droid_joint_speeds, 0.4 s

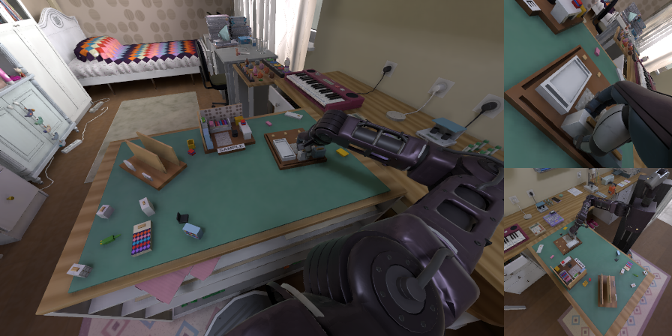R joints 105 106 -105 120 55 -68 41, 361 -500 52, -5 -14 -99, 92 -40 1, 25, tips 10 21 104, 18 58 105, 6 58 105, -9 36 48, -18 35 43. Torso joints 529. Base. Head -38 46. Camera 113 -74 462, 55 -41 -73, -62 -79 -2

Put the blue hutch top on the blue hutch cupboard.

[0.18, -0.01, 0.07, 0.01, 0.12, -0.21, -0.11, 0.64, 0.003, 0.007, 0.000, 0.005, -0.005, 0.000, -0.001, -0.003, 0.000, 0.000, -0.001, 0.011, 0.000, -0.002, 0.007, 0.001, 0.000, 0.000, 0.000, 0.00, 0.00]
